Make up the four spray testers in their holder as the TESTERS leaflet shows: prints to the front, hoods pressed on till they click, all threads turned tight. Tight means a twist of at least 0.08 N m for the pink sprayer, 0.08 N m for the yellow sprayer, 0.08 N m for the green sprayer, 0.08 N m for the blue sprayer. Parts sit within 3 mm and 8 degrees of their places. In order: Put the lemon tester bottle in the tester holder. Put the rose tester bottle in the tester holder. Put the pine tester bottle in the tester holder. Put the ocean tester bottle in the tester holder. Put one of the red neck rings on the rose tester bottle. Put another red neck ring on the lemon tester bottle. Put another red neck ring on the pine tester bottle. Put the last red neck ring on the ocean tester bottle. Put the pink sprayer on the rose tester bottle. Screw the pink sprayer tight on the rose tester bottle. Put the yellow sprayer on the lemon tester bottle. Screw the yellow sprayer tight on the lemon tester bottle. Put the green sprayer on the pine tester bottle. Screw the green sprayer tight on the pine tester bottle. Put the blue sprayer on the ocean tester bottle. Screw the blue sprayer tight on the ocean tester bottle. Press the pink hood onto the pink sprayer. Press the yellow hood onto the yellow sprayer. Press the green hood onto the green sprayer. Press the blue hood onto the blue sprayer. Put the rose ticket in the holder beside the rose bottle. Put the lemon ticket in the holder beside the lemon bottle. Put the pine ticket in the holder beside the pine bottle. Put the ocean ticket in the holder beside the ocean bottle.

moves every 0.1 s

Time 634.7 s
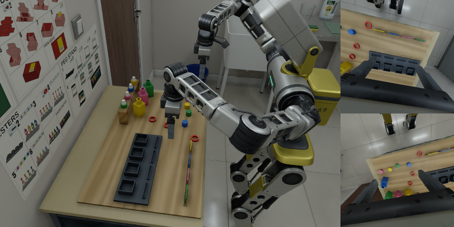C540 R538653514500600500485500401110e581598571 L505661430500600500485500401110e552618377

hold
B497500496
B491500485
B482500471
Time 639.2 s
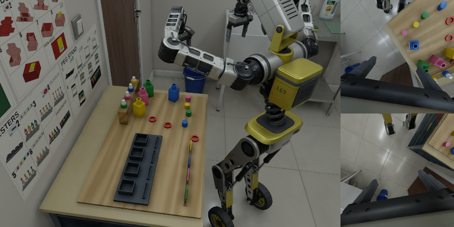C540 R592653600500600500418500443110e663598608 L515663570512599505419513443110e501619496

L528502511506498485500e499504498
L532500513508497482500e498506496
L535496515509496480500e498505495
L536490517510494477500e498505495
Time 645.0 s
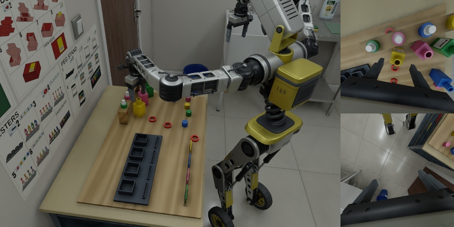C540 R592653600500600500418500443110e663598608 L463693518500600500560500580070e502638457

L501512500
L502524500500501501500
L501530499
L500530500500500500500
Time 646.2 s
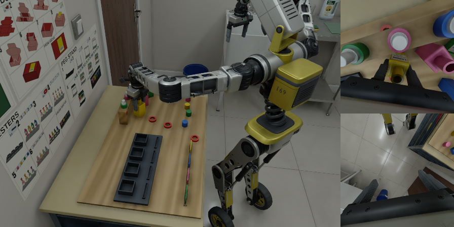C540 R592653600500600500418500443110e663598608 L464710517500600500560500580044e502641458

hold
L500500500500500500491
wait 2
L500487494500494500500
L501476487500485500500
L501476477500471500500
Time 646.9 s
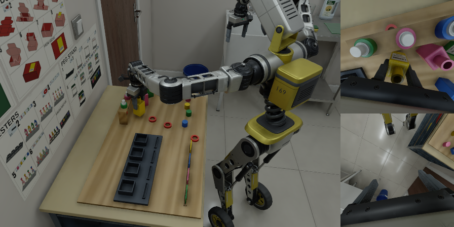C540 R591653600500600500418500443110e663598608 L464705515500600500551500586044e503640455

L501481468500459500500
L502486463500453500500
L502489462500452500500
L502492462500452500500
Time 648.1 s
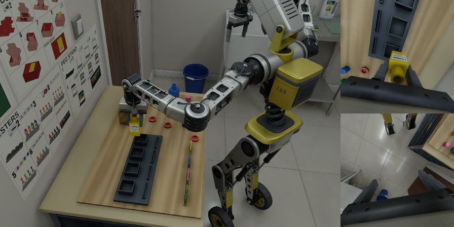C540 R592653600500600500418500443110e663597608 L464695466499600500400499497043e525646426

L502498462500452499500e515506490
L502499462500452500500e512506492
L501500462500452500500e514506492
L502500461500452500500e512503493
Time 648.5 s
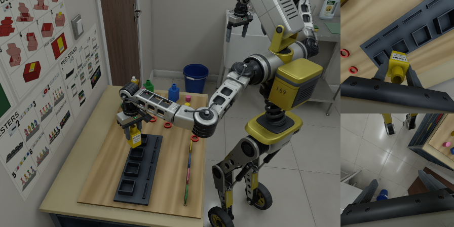C540 R591653600500600500418500443110e663598608 L465695449500600500428500431043e531649422

L502500460500453500500e511504494
L502501458499458500500e510504495
L502503459500467500500
L502505465500481500500
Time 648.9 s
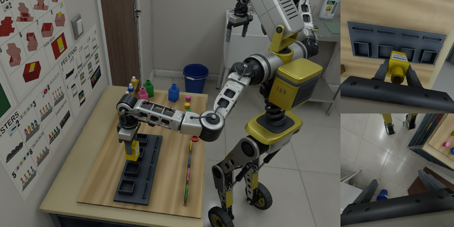C540 R591653600500600500418500443110e663598608 L465695431500600500482500402043e536650419

L501507474
L500506487
L500505496
L500503500
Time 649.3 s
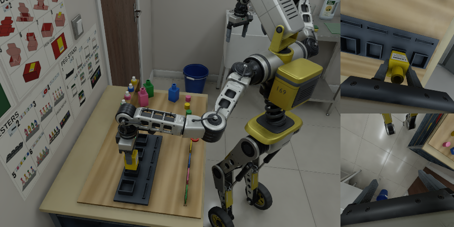C540 R592653600500600500418500443110e663598608 L465698424500600500487500401043e537650418

hold
hold
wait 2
L500500501
L500503501
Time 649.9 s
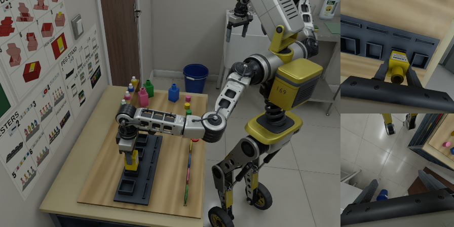C540 R592653600500600500418500443110e663598608 L465699424500600500487500401043e537650418

L500505501
L501505500
L501505500
L500505500
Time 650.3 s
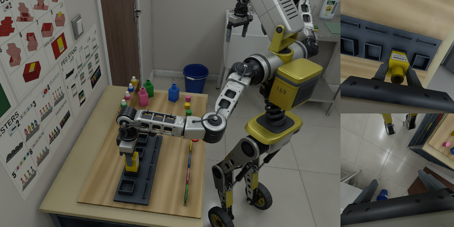C540 R592653600500600500418500443110e663598608 L465701424500600500487500401043e537651418

L500504500
L500505500
L500505500
L500505500
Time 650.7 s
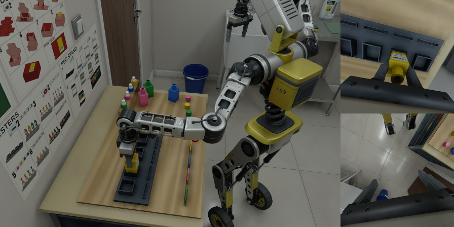C540 R591653600500600500418500443110e663598608 L465704424500600500487500401043e537651418

L500505500
L500505500
L500504500
L500504500
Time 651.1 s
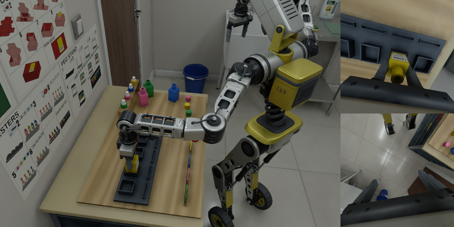C540 R592653600500600500418500443110e663598608 L465706424500600500487500401043e537652418

L501504500
hold
hold
L500500500500500500520
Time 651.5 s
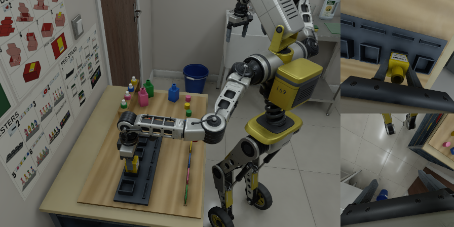C540 R591653600500600500418500443110e663598608 L465707424500600500487500401044e537652418

hold
hold
hold
L500497500
L500484500
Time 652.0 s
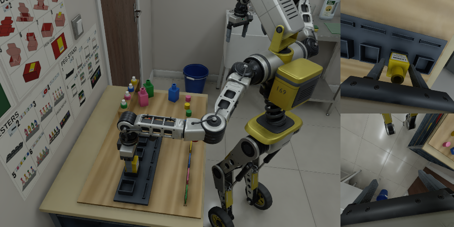C540 R592653600500600500418500443110e663598608 L465706424500600500487500401064e537652418

L500469501e498495500
L500456506500499500500
L500450515500498500500e495480500
L500460534500495499500e491475502
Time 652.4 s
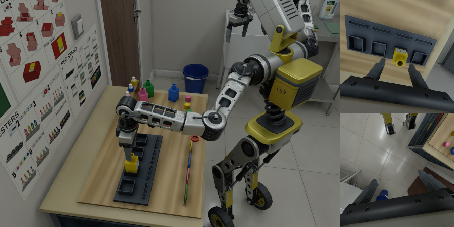C540 R592653600500600500418500443110e663598608 L465689427499600500489500401064e536647418

L499474551500493499500e488480505
L498487561500492500500e484488508
L499494563500491500503e481495511
L499498563500491500500e479500514
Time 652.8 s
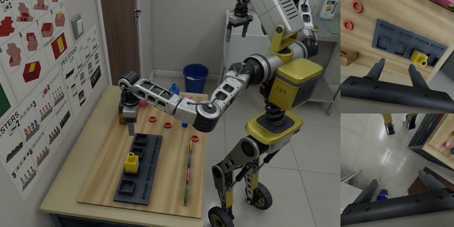C540 R592653600500600500418500443110e663598608 L465681452500600500500500400067e530641422

L499500562500491500500
L499502563501491499500
L499504563501491499500
L499506562500491500500
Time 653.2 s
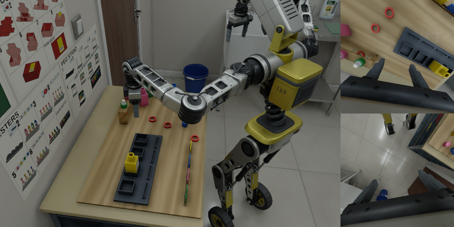C540 R592653600500600500418500443110e663598608 L466682479500600500514499401067e518640432

L499506562500492501503
L499507562501492500500
L499508562501491500500
L499510562500491500500
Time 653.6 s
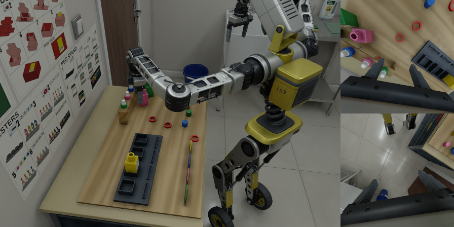C540 R592653600500600500418500443110e663598608 L467685506500600500526499404070e506640447

L498510561500491500500
L498511559501493500500e481500545
L499512554501496501500e485500543
L500511540500498501500e490501533
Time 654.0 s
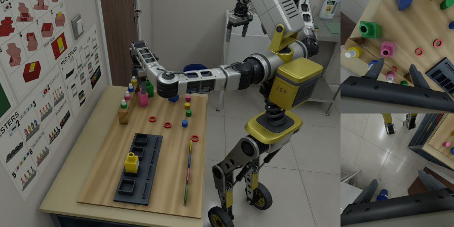C540 R592653600500600500418500443110e663597608 L467690532500600500536499407070e499640468

L500508525e495502522
L499505513
L499504506
hold
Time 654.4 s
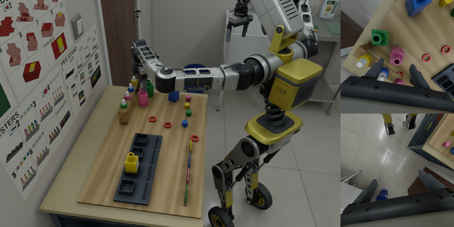C540 R592653600500600500418500443110e663598608 L467693540500600499537499407070e497641475

L500501500
hold
hold
hold
L500512499
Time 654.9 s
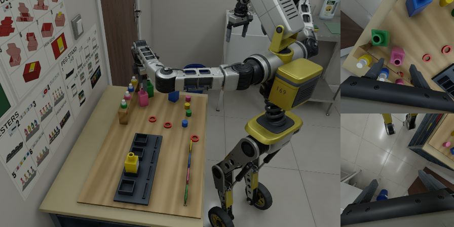C540 R592653600500600500418500443110e663598608 L467694540500600500537500407070e497641475

L499524499
L499530499501500500500
L500530500
L500525500
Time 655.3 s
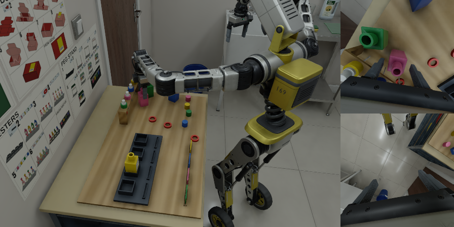C540 R592653600500600500418500443110e663598608 L467706539500600500537500407070e498644474

L500519501
L500510500
hold
hold
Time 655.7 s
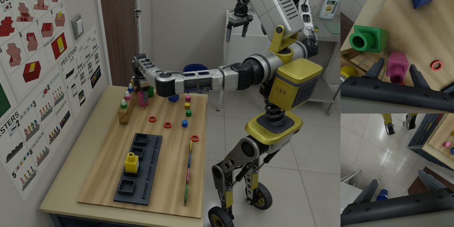C540 R592653600500600500418500443110e663598608 L467710539500600500537500407070e498646475

L500499500500499500469
hold
L500500501500500500500
hold
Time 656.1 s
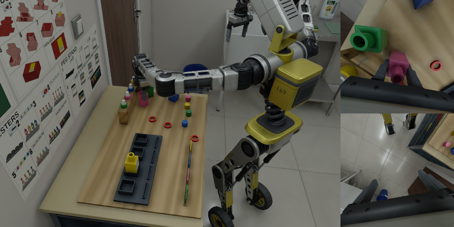C540 R592653600500600500418500443110e663598608 L467710539500600500537500407044e498646475

L500500500
hold
L500500500500500500490
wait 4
L500491490500501500500
L500481478500504500500
L500475463500513500500
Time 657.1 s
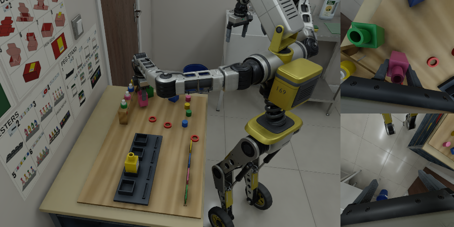C540 R591653600500600500418500443110e663598608 L467706535500600500535500406044e498645470

L500475451500521500500
L500476444500525500500
L500477442500527499500
L500478442499527499500
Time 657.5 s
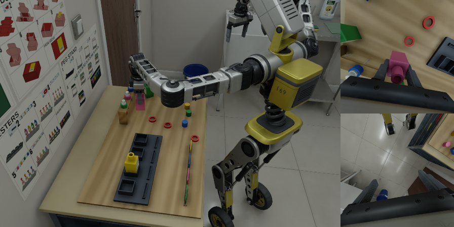C540 R592653600500600500418500443110e663598608 L466696512500600501500501400044e505641450

L500478442499527500500
L500479442500527500500
L500480442500528500500e525499469
L500481442499528500500e524501473
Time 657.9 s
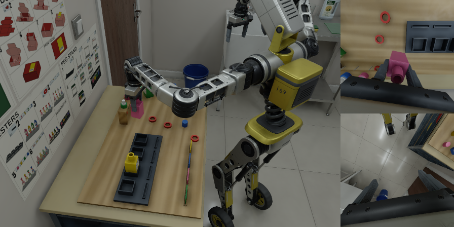C540 R592653600500600500418500443110e663598608 L465687486500600501460501408044e515639435

L500482441499527500500e523502477
L500483441500527500500
L500485440500527500500
L500486440499527500500
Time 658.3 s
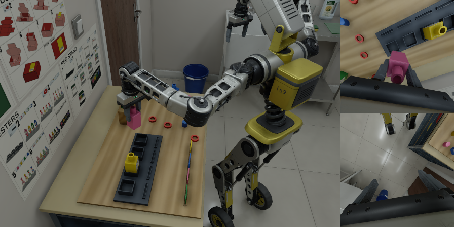C540 R592653600500600500418500443110e663598608 L464679460500600501427500432044e525640425

L500488440499527500500e517492489
L500490439499527500500e517484490
L500492439500528500500e513484493
L499496439500528501500e510492495
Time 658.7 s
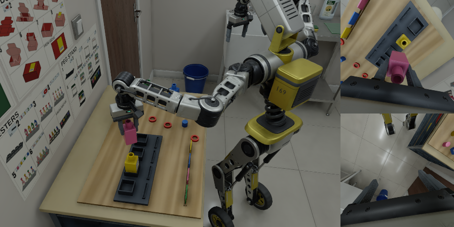C540 R592653600500600500418500443110e663598608 L463675433501600501406501466044e532634420

L499502439499528501500
L500513441499528500500
L500524448499526500500
L499537464499517500500
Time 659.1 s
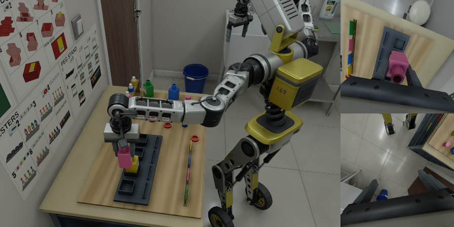C540 R592653600500600500418500443110e663598608 L463680408500600500400500506044e533635420

L499545480499508500500
L499539492
L499527499
L500516501
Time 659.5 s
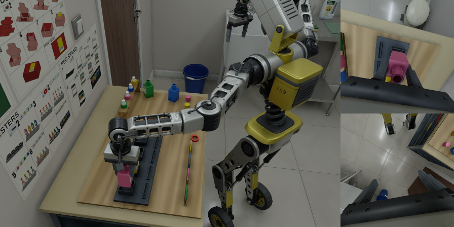C540 R591653600500600500418500443110e663598608 L462696402500600500401500513044e532640420

L500508501
L500503500
hold
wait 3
L500500501
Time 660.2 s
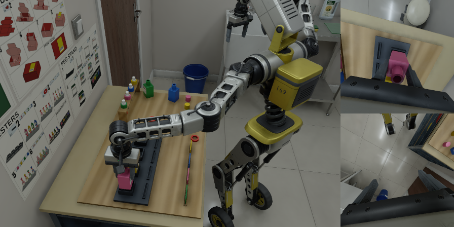C540 R592653600500600500418500443110e663598608 L462699403500600500401500513044e532640420

L500503501
L500504500
L500505500
L500505500
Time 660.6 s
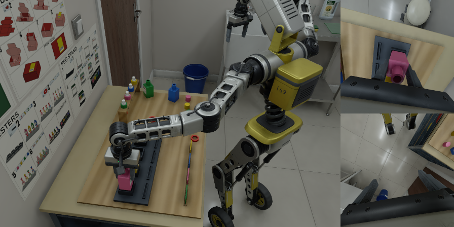C540 R591653600500600500418500443110e663598608 L462700403500600500401500513044e532641420

L500504500
L500504500
L500505500
L500505500
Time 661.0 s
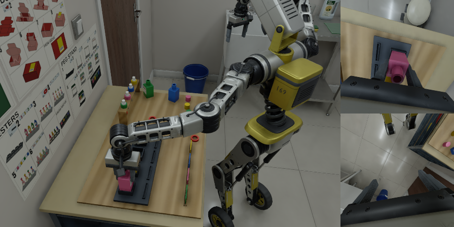C540 R592653600500600500418500443110e663598608 L462703403500600500401500513044e532642421

L500504500
L500504500
L500505500
L500505500
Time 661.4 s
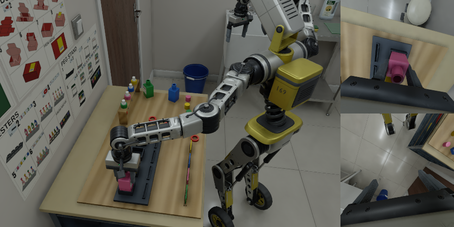C540 R592653600500600500418500443110e663598608 L462705403500600500401500513044e532643421

L501504500
L501503500
hold
L500500500
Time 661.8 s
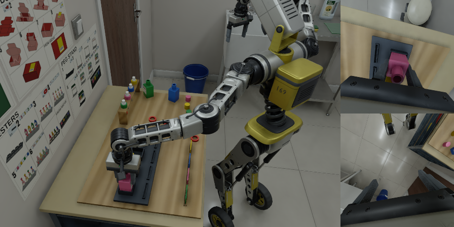C540 R592653600500600500418500443110e663598608 L462706403500600500401500513044e532643421

hold
hold
L500500500500500500520
hold
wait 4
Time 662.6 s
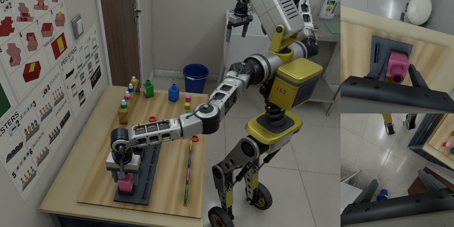C540 R592653600500600500418500443110e663598608 L462706403500600500401500513064e532643421

L500491500
L500476501
L501466512500502500500
L501464532500506500500
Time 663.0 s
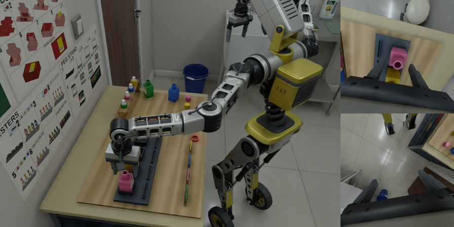C540 R592653600500600500418500443110e663598608 L462696407500600500401500515064e533640420

L502470549500509500500
L502479559500511500500
L502487563501512500500
L502492565501513500500
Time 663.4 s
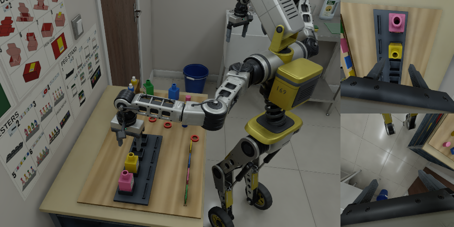C540 R592653600500600500418500443110e663598608 L464687432499600500405499532064e535637418

L502495565501513499503e489504506
L502497565500512499500
L502498566500512500500
L503499565501513500500
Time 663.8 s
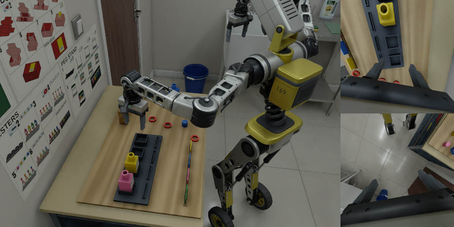C540 R592653600500600500418500443110e663598608 L466686461499600499413500549067e529638423

L502499565501513500500
L502500565501512500500
L502501565501512499503
L502502564500513499500
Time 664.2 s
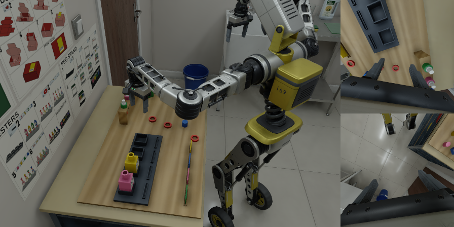C540 R592653600500600500418500443110e663598608 L468686489500600500424500565070e517638433

L502502565500513500500
L502503565500512500500
L502503564501512500500
L502504564501513500500
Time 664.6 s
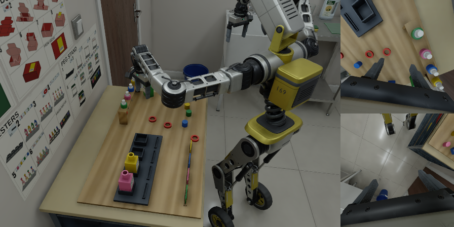C540 R592653600500600500418500443110e663598608 L470687517500600500438500578070e504641451

L502505564501513501500e479502549
L502505564500513501500e483501553
L502506563500510500500e487501556
L503508561500506500500
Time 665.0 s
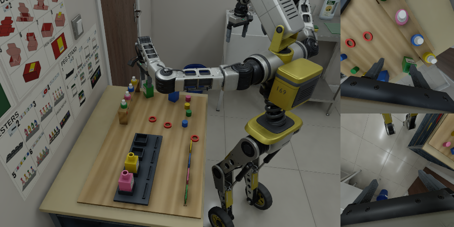C540 R592653600500600500418500443110e663598608 L472690545500600499452501588070e497642475

L502507551501503501500
L501507535
L500505520
L500503509
